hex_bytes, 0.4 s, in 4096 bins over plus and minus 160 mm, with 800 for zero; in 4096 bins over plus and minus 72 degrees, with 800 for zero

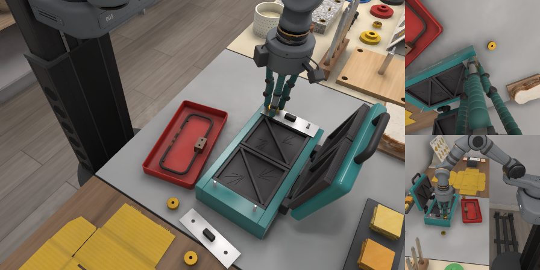R 185 559 567, 0 100 0, 28 0 96, 25. Base. Camera 647, 1 77 64, 100 -1 0

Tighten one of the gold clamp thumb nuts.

800800800801801806AF9800800800
